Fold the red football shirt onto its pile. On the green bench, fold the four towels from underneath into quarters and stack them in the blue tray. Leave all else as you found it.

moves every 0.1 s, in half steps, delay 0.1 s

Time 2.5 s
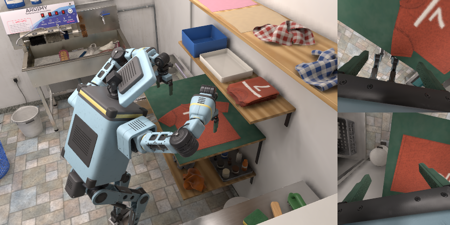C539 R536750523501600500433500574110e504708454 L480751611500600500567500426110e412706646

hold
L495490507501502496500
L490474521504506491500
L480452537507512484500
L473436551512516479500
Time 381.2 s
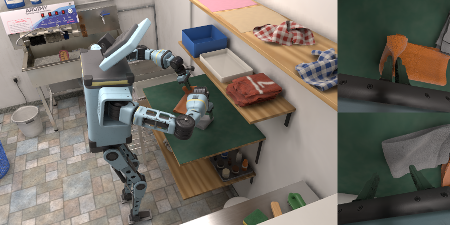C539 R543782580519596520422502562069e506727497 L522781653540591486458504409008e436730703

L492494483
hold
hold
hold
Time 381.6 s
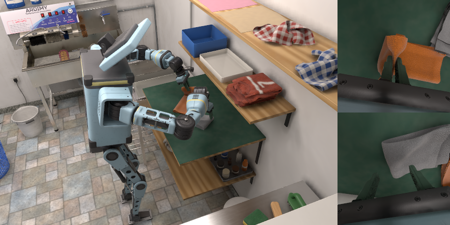C539 R543782580519596520422502562069e506727497 L521780650539591488458505409008e437729702

hold
hold
L496502493499502504500e506492499
L490504482498502509500
L485504471495502515500
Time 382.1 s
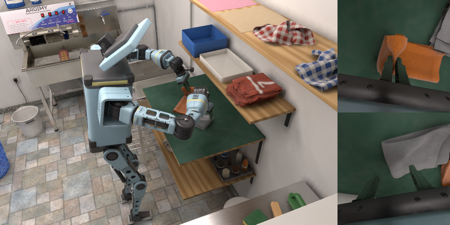C539 R542782580519596520422502562069e506727497 L520780649537592486458503409008e438729702

L481504463494504520500
L481506459493504522500
L479510460493504524500
L479514460495504524500
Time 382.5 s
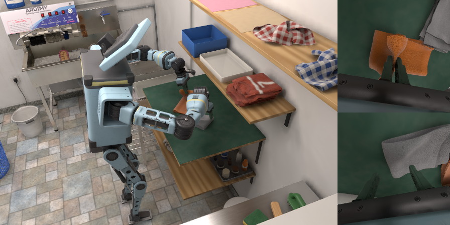C539 R543782580519596520422502562069e506727497 L516781641522596481456493410008e442729699

L481516461495502524500
L481522461496502526500
L481526463497504525500
L482530465497504523500
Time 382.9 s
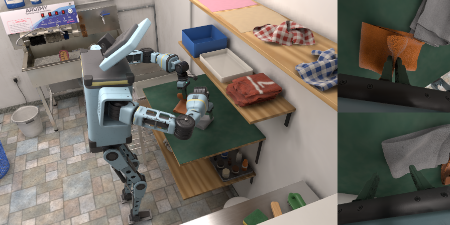C539 R542782580519596520422502562069e506727497 L512785633504598479457482412008e448730693

L484532467495502522500
L486532472494502518500
L490528482494502512500
L496516491497500507500
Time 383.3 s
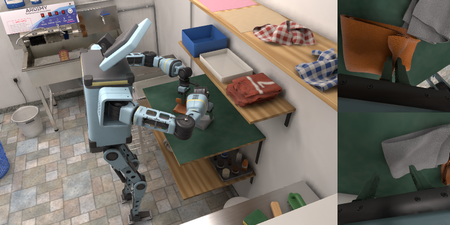C539 R543782580519596520422502562069e506727497 L509792627490596476458474413008e452734686

hold
hold
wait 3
L497498497498500500512
L494496491500500500530
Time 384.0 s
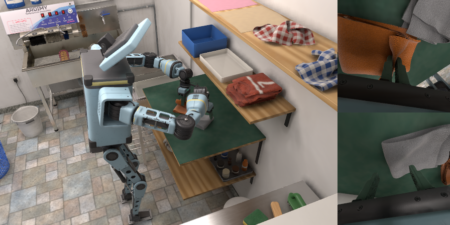C539 R542782580519596520422502562069e506727497 L509793626488596475459473413008e453735684

L493496489500500500500
L495496487500500500528
L495494487
L493494487500500500514
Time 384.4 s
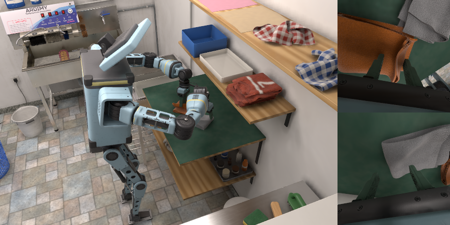C539 R542782580519596520422502562069e506727497 L507792624488596475459473413052e453735684

L496494491
L496496493
hold
hold
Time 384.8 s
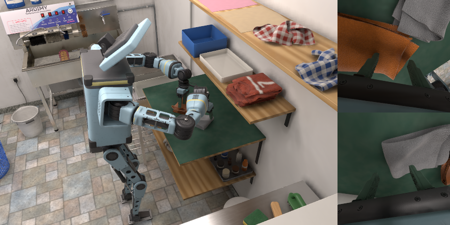C539 R542782580519596520422502562069e506727497 L506791621488596475459473413066e453735684

hold
hold
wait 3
R500504502499500504500 L500488500502500500500
R500510502498500509500 L498474500503500497503
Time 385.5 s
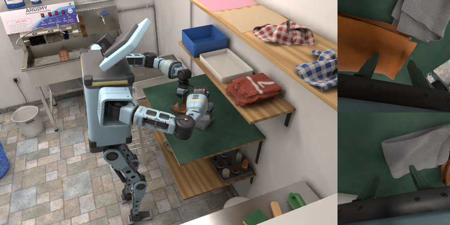C539 R543782580519596520422502562069e506727497 L506791621488596475459473413066e453735684

R501516504497498513500 L487468507503500493500e493476522
R503522503495498515497 L475470518504500489503e480478537
R501522506493498516500 L466472524503500485500
R501520506494498518500 L461476527500500482504
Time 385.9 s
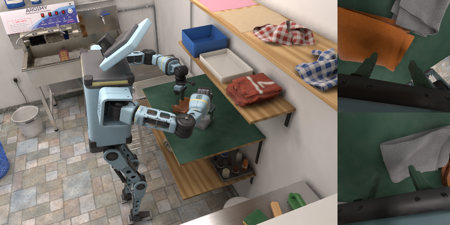C539 R543786581508598517421496562066e506728501 L503784623494597478457478412072e452731688

R501520506494500518500 L458480530500500482500
R501522504493500516500 L454484531500500482503
R501524504493498516500 L454486531500500480500
R501524504493498516497 L454486531500500480505
